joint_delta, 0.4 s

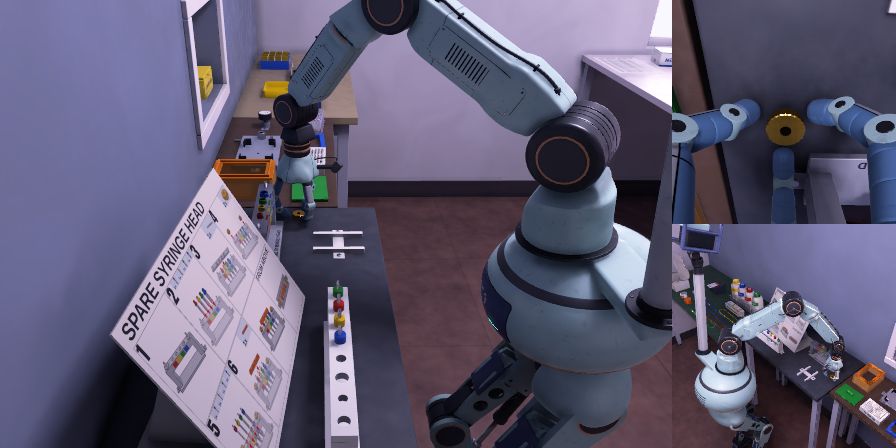R joints 38 47 88 8 39 -104, 418 -351 817, 0 1 -100, 50 86 0, 42, tips 0 -29 146, 25 14 147, -25 14 146. Torso joints 273. Base. Camera 401 823 1452, -5 -87 -49, -100 5 1

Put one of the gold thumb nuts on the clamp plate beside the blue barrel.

R500500500500500500486t500509500i493496500m506497500 B500500500
